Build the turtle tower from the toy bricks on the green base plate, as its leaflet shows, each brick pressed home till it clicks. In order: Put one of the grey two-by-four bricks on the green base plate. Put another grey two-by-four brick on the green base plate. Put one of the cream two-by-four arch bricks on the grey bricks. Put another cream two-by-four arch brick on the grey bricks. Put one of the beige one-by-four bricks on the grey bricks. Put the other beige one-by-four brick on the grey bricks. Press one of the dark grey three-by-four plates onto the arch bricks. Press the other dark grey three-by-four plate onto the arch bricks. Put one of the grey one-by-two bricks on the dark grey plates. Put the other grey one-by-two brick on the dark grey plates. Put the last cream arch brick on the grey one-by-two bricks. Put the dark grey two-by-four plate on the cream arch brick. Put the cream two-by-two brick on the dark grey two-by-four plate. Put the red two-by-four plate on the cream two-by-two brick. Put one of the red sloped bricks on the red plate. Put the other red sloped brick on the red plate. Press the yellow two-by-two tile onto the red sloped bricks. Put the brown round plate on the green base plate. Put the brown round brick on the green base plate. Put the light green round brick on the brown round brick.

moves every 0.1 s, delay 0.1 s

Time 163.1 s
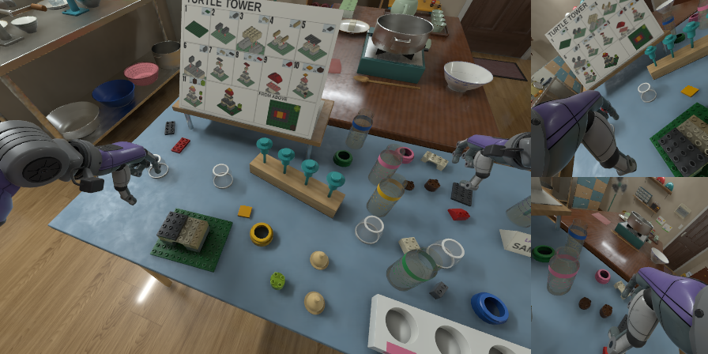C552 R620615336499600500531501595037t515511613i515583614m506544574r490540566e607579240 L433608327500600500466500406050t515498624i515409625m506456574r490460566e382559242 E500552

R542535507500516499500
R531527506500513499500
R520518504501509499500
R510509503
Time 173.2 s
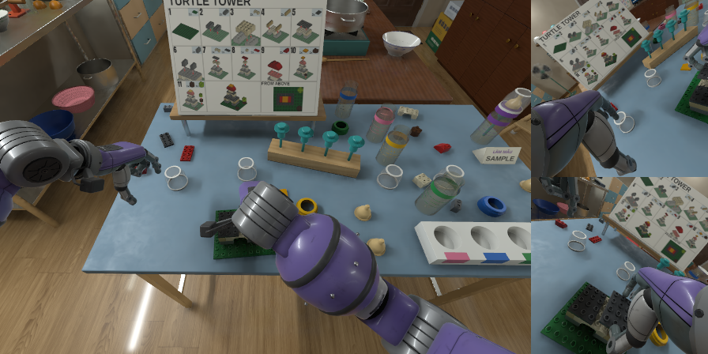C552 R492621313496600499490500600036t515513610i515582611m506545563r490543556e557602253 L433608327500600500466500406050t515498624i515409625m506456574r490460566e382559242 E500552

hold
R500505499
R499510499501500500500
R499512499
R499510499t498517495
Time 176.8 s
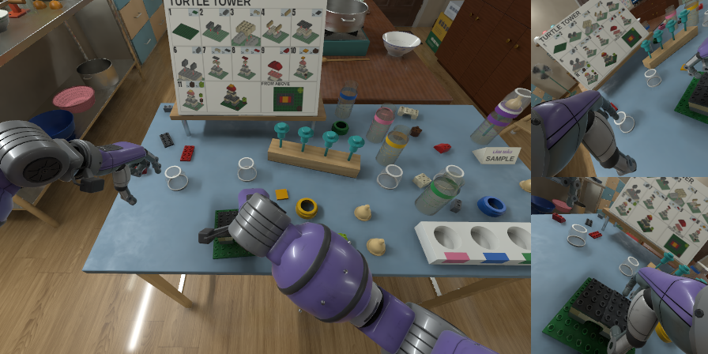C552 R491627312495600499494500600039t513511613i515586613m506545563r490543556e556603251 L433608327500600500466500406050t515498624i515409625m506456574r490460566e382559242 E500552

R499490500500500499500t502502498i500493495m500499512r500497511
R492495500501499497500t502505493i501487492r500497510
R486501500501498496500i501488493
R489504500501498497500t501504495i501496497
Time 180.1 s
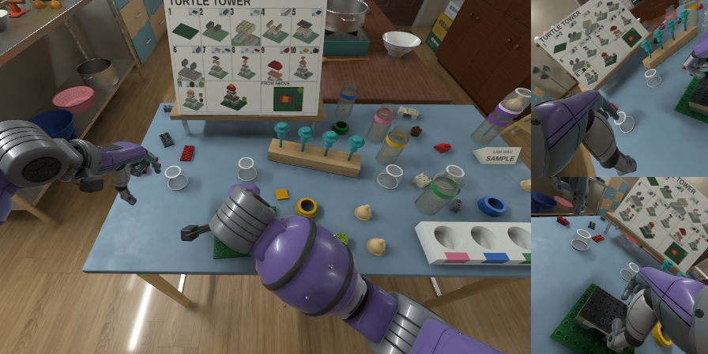C552 R487623312500600500492500600023t516521607i516573608m506544574r490540566e551602254 L433608327500600500466500406050t515498624i515409625m506456574r490460566e382559242 E500552

Rt501511500i501488500
Rt501511500i501488500
R500500500t501508500i501495500
Rt500505500i500497500
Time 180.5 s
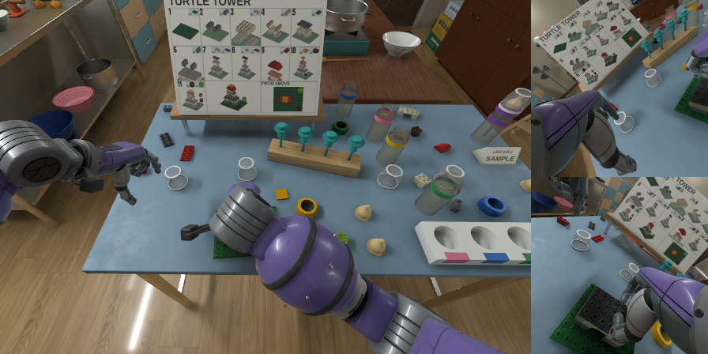C552 R487622312500600500492500600006t517532607i518561608m506544574r490540566e551602254 L433608327500600500466500406050t515498624i515409625m506456574r490460566e382559242 E500552

R502500501t500495499i501496498m500500499r500500499
R510503506t500494500i500498500m499500500
R518507511t500500499
R519509512t500503500m500500501
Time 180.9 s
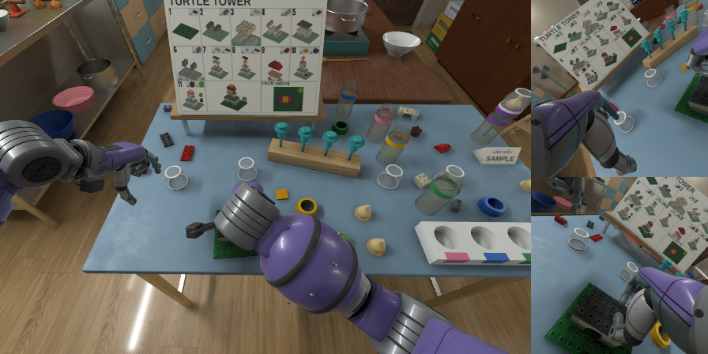C552 R492624315500600500492500600006t517530606i518559608m506544574r490540566e554602254 L433608327500600500466500406050t515498624i515409625m506456574r490460566e382559242 E500552

R516509510t500504500r500500501
R508508505t500502499i500498499m501500500r500500501
R503508501t500502500i500501500
R500507499e504500499
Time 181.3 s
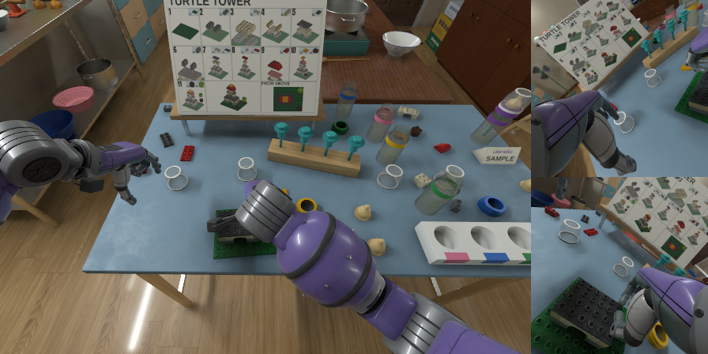C552 R495627317500600500492500600002t517534606i518558607m507543574r490540566e558602253 L433608327500600500466500406050t515498624i515409625m506456574r490460566e382559242 E500552

R500507499m499500500
R500509498500500500500
R500511498i500500501r500500499
R500513498t500502500i500497500m500500497r500500497
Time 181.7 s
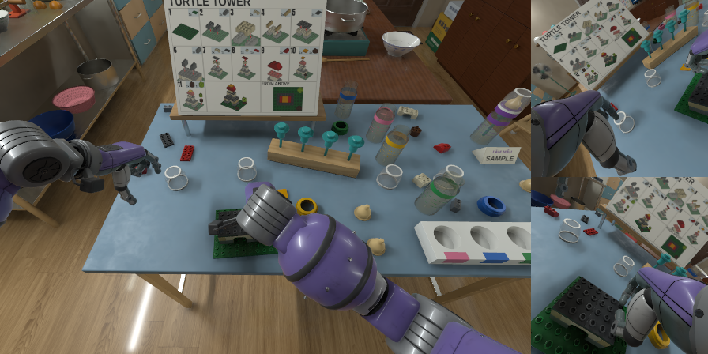C552 R495628317499600501493499600002t517535605i519559606m506543574r490540566e558602253 L433608327500600500466500406050t515498624i515409625m506456574r490460566e382559243 E500552

R500515498t501503500
R501515498i500497500m500500497r500500497
R501513498m500500497r500500497
R501505498t501500502m500500497
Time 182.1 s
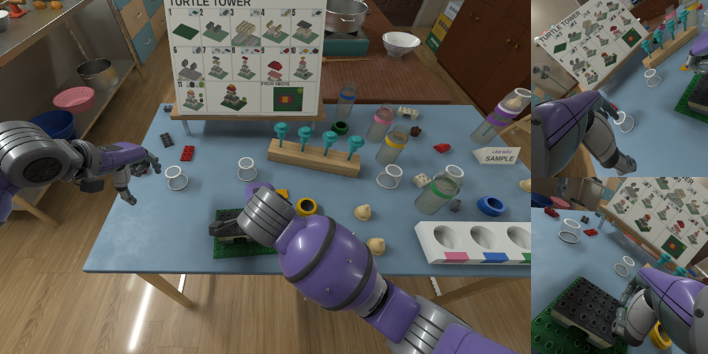C552 R495628317499600502493498600000t517537603i519557604m506544571r490540563e559602253 L433608327500600500466500406050t515498624i515409625m506456574r490460566e382559243 E500552

R501495500i500500502m500500497r500500497
R500487500m500500497r500500497
R500482501i500501501m500500497
R500487500t500497502i499503502m500500506r500500506
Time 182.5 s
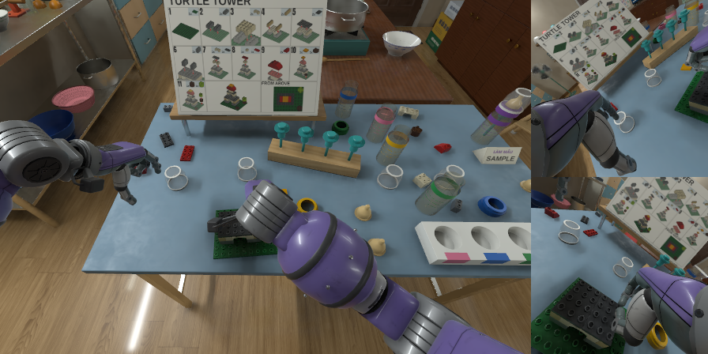C552 R495624317500600500492500600000t518537605i519557606m506544567r490540559e558601254 L433608327500600500466500406050t515498624i515409625m506456574r490460566e382559242 E500552

Ri499503502r500499506
Rr500500506
hold
R499501498m500500501
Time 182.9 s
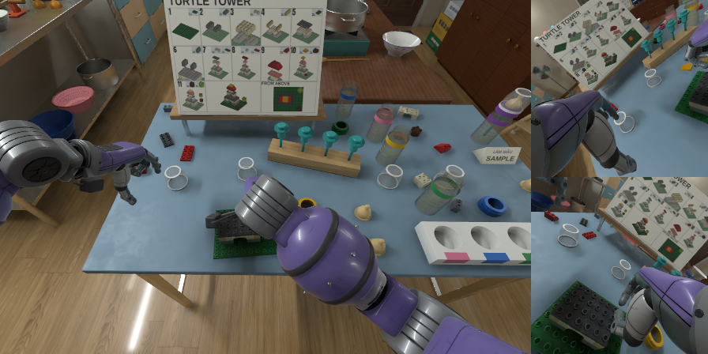C552 R495622317500600500492500600002t518535606i518560608m506543573r490540566e557601255 L433608327500600500466500406050t515498624i515409625m506456574r490460566e382559242 E500552

R495503490
R492506481
R492508479e500504489
R494509484
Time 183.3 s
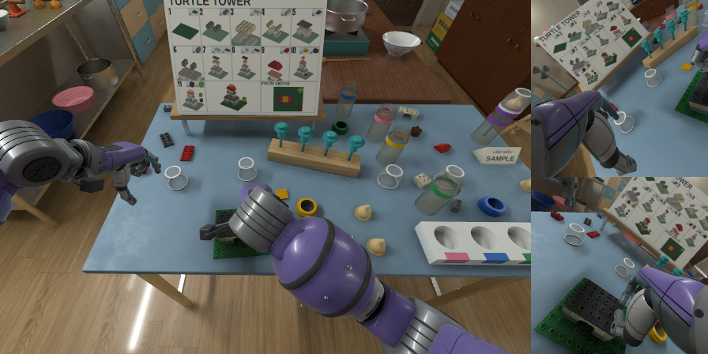C552 R493625311500600500492500600002t518534606i518560608m506543574r490540566e557603251 L433608327500600500466500406050t515498624i515409625m506456574r490460566e382559242 E500552

R497509491
R498508496
R499507499
R500507499
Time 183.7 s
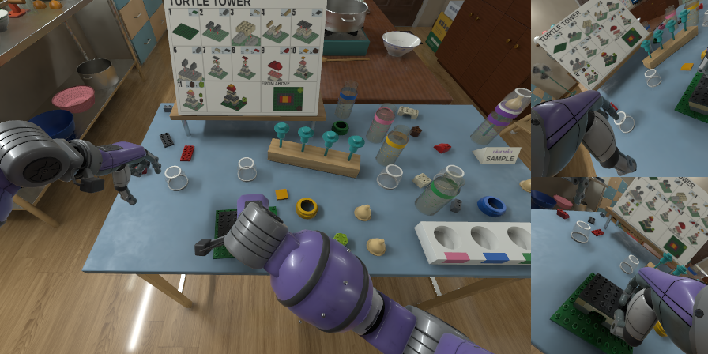C552 R492627309500600501492499600002t518535606i518559607m506543574r490540566e557603249 L433608327500600500466500406050t515498624i515409625m506456574r490460566e382559243 E500552

R501509498
R501512498
R501514498
R501516497t500499502
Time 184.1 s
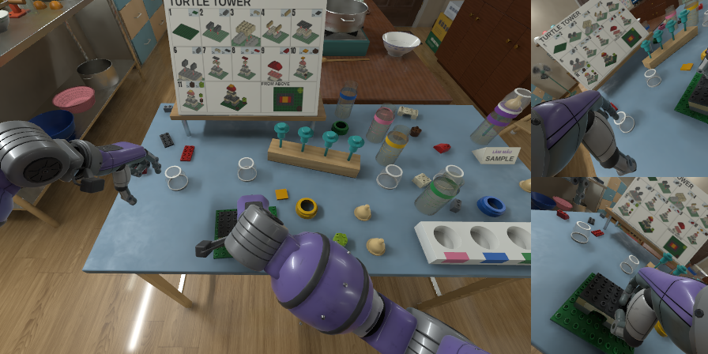C552 R491628309499600502493498600002t517535604i518560606m506543574r490540566e557603249 L433608327500600500466500406050t515498624i515409625m506456574r490460566e382559243 E500552

Ri500500503
R501514498
R501506499i499500504
R501497500t500499504i499501505
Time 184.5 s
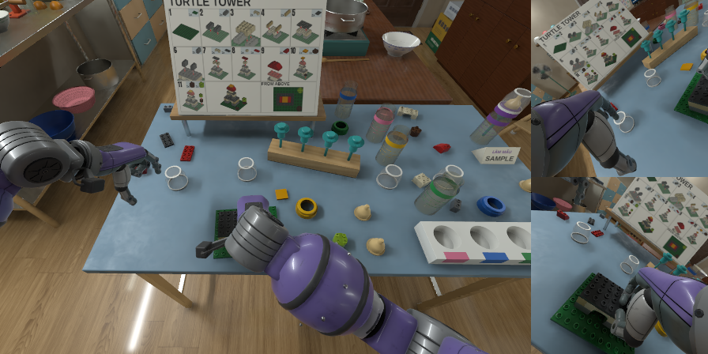C552 R491628309499600501493499600001t517535605i519559606m506543574r490540566e557603249 L433608327500600500466500406050t515498624i515409625m506456574r490460566e382559243 E500552

R501489501t500498504
R501484501t500499502
R500488500t500500499i500500499
R500495500t500501498i500499498
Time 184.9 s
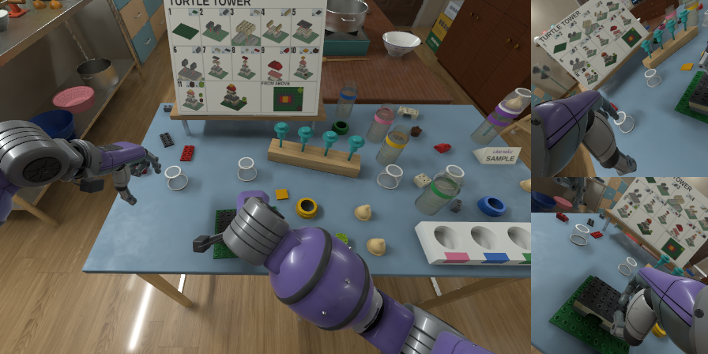C552 R492623309500600500492500600004t517533608i518561610m506543574r490540566e555603250 L433608327500600500466500406050t515498624i515409625m506456574r490460566e382559242 E500552

hold
hold
Ri500500499 L500500500
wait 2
Rt500499501i499501502
Rt501493508i498510511
Rt500479517i496527518
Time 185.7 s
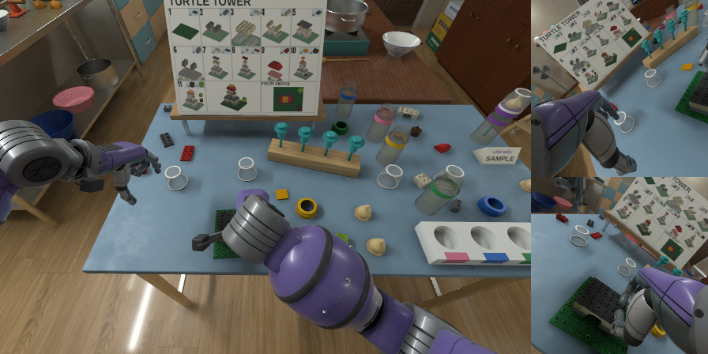C552 R492623309500600500492500600009t518531611i517566615m506543574r490540566e555603251 L433608327500600500466500406050t515498624i515409625m506456574r490460566e382559242 E500552

Rt499462517i497537514
Rt498462509i499533505
Rt498475501i501519499
Rt498488497i501508498
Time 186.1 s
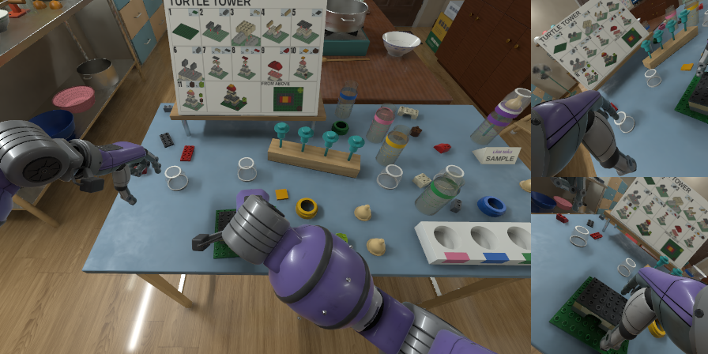C552 R492623309500600500492500600066t516492624i515602625m506543574r490540566e555603251 L433608327500600500466500406050t515498624i515409625m506456574r490460566e382559242 E500552

hold
hold
R509493503500501500500t500507501i500494501
R520485507500503500500t500513501i500489501
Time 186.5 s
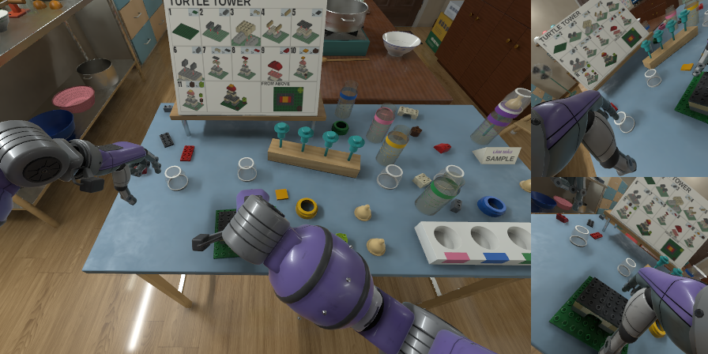C552 R493622309500600500493500600070t515489623i515604624m506543574r490540566e556603251 L433608327500600500466500406050t515498624i515409625m506456574r490460566e382559242 E500552

R532475510500505500500t500516501i500489501
R542468511500506500500t500513500i500488500
R549464510500507500500t500513500i500487500
R552465509500508500500t500513500i500487500e525490510
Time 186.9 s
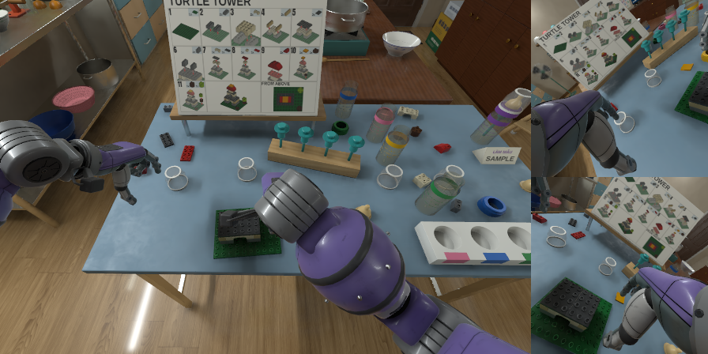C552 R512607313499600500503500600040t515509624i515585625m506543574r490540566e564601253 L433608327500600500466500406050t515498624i515409625m506456574r490460566e382559242 E500552

R554469509500508500500t500507500i500494500e528489508
R558474509499507500500t500504500i500495500
R560482508499507499500t500502500i500496500
R562489508500507499500t500504500i500494500
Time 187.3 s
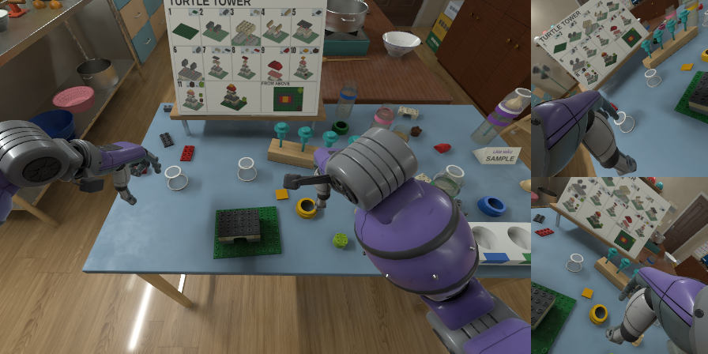C552 R534598317499600500512500599031t515515624i515579625m506543574r490540566e576596254 L433608327500600500466500406050t515498624i515409625m506456574r490460566e382559242 E500552

R563495507500508499500t500500501i500498500
R564498507500508500500t500504500i500495500
R565499507500508500500t500499500i500501500
R565500506500508499500t500500499
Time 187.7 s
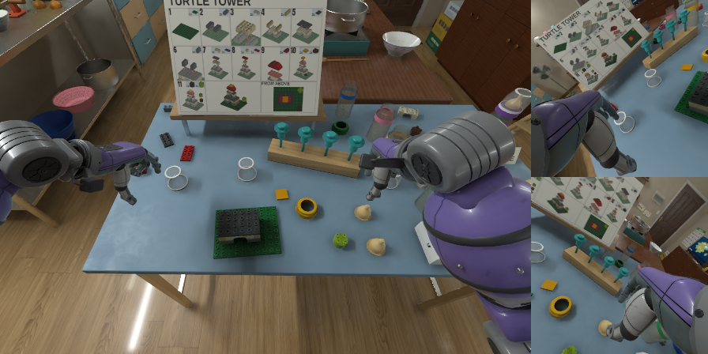C552 R560597319499600500523500597026t515518625i515574625m506543574r490540566e590592246 L433608327500600500466500406050t515498624i515409625m506456574r490460566e382559242 E500552

R564500505500507499500t500499500
R563500505500507500500
R564500505500508500500
R563501505500508499500
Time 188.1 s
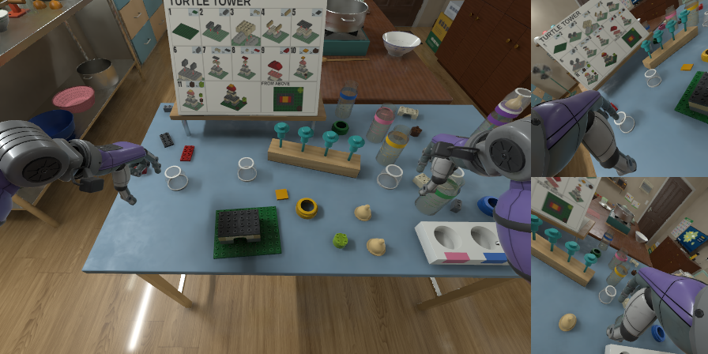C552 R587597321499600499533501594028t515517624i515577625m506543574r490540566e600587238 L433608327500600500466500406050t515498624i515409625m506456574r490460566e382559242 E500552

R563501505501508499500
R563502505501507499500
R564507504500508499500
R561514504500508499500
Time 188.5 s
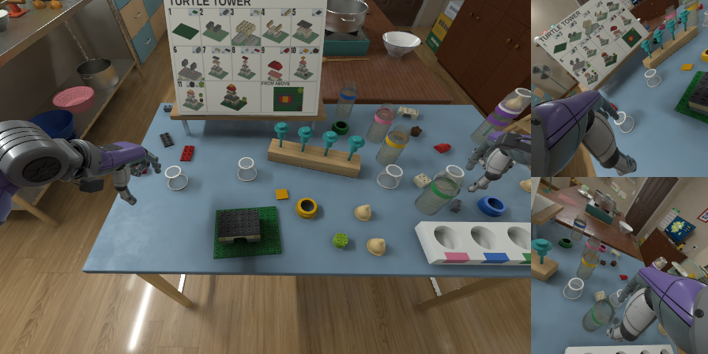C552 R614598323499600500543500590028t515517625i515577625m506543574r490540566e605583234 L433608327500600500466500406050t515498624i515409625m506456574r490460566e382559242 E500552

R553528503500508500500
R543540502500507499500
R529548500500506499500
R518549500501505499500
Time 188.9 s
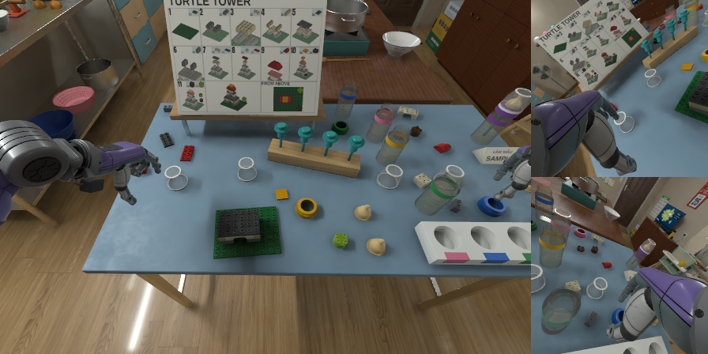C552 R634615324499600500553501585028t515517625i515577625m506543574r490540566e605583233 L433608327500600500466500406050t515498624i515409625m506456574r490460566e382559242 E500552

R508540500
R501529500
R498514500
hold
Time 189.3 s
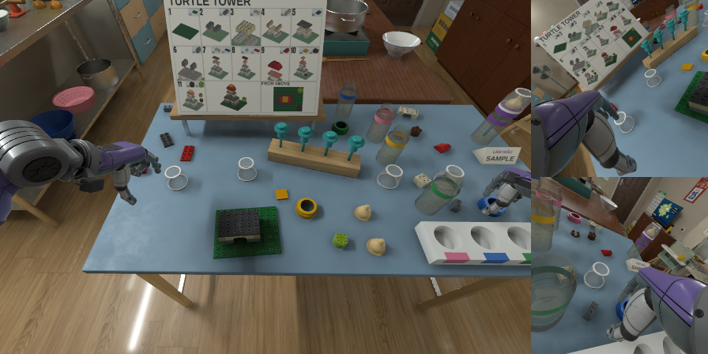C552 R635625324500600500554500584028t515517625i515577625m506543574r490540566e601587232 L433608327500600500466500406050t515498624i515409625m506456574r490460566e382559242 E500552

hold
hold
R493507505
R487513509
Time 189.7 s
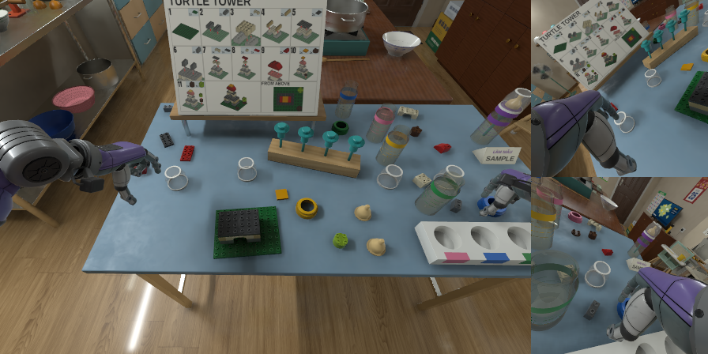C552 R634626325500600500554500584028t515517625i515577625m506543574r490540566e601587232 L433608327500600500466500406050t515498624i515409625m506456574r490460566e382559243 E500552

R482515511
R481514512500501500500t500504500i500497500
R486515508t500506500i500495500
R495513503
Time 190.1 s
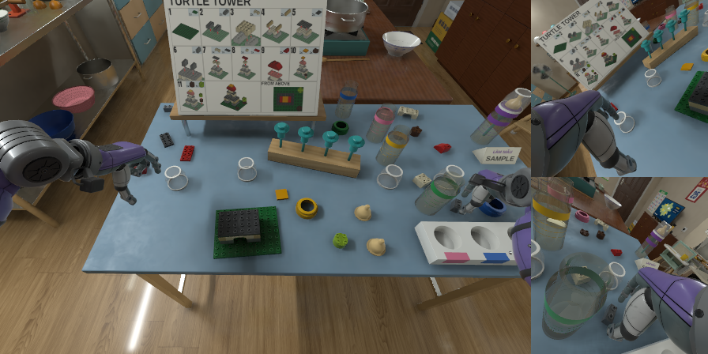C552 R627633329500600500555500584023t515521625i515574625m506543574r490540566e596590236 L433608327500600500466500406050t515498624i515409625m506456574r490460566e382559242 E500552

R500508500t500505500i500495500
Rt500504500i500495500
R500501499t500504500i500495500
Rt500505500i500495500
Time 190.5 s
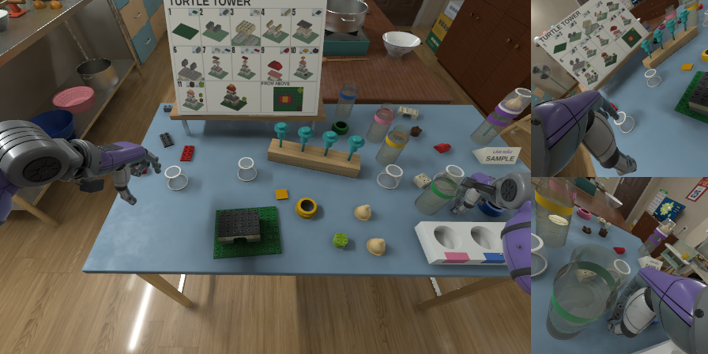C552 R628634329500600500555500584017t515525625i515570626m506543574r490540566e596591236 L433608327500600500466500406050t515498624i515409625m506456574r490460566e382559242 E500552

R500498500t500503499i500497499
R500495500t501509498i501490498m500500498r500500498
R501490500t501516495i502484495m500500497r500500497
R503487498t502518495i503482495m500500497
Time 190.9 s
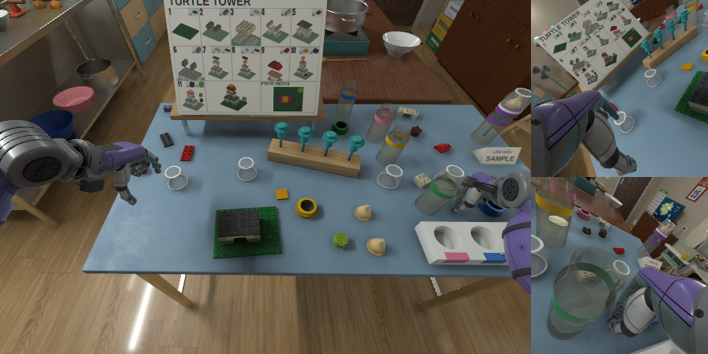C552 R628632329500600500555500584015t515526624i515568625m506543572r490540564e596590235 L433608327500600500466500406050t515498624i515409625m506456574r490460566e382559242 E500552

R510486494t502519495i503482495m500500497r500500497
R517488489m500500497r500500497
R517488489m500500497
R513489492m500500497r500500497
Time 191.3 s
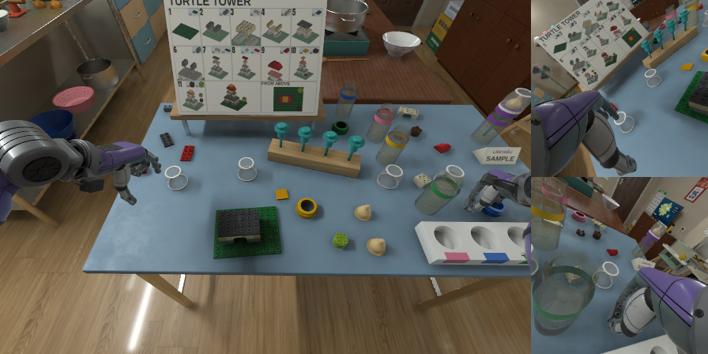C552 R633627325500600500555500584014t515527624i516568625m506543569r490540561e600588233 L433608327500600500466500406050t515498624i515409625m506456574r490460566e382559242 E500552

R507493496
R503497498499500500500m500500497r500501497
R500500500
Rm500500497r500501498
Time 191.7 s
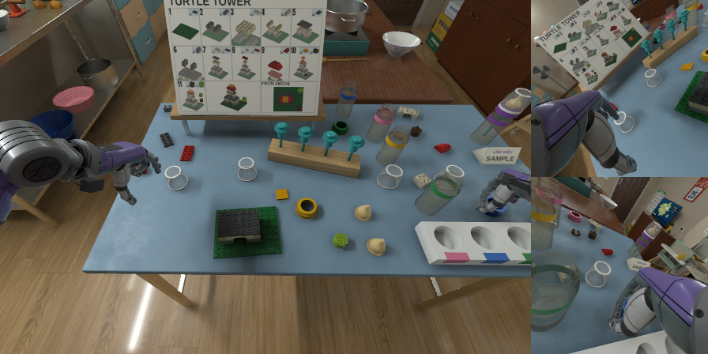C552 R635625324500600500555500584014t515527624i516568625m506543565r490541558e601587232 L433608327500600500466500406050t515498624i515409625m506456574r490460566e382559242 E500552

R498499500
R493487499500498500500
R487474499500497500500m500501499r500502499
R480459499500495500500
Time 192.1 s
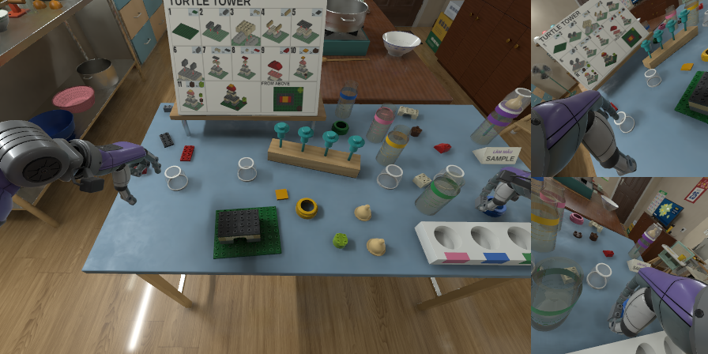C552 R631618324500600500552500585014t515527624i516568625m506544563r490542556e602586232 L433608327500600500466500406050t515498624i515409625m506456574r490460566e382559242 E500552

R475450499500494500500
R471445499500493500500
R467446499500493500500
R460454499499494500500
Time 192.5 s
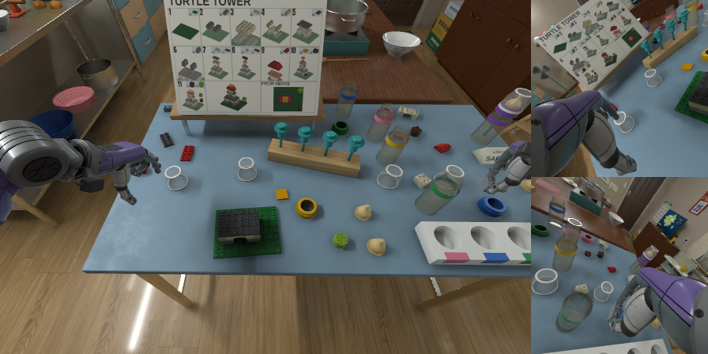C552 R618596323501600500544499590014t515527624i516568625m506544563r490543556e606582234 L433608327500600500466500406050t515498624i515409625m506456574r490460566e382559242 E500552

R452462498499494500500
R446474498500493501500
R441484498500493501500
R437493498499493501500
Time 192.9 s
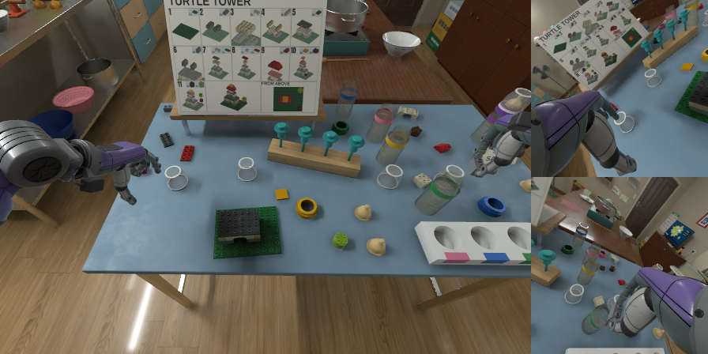C552 R595586322501600500535499594014t515527624i516568625m506544563r490543556e605581240 L433608327500600500466500406050t515498624i515409625m506456574r490460566e382559243 E500552

R438497497499494500500
R437499497500493500500e487504522
R437499498500493501500e496493523
R438500497500493501500e502484526
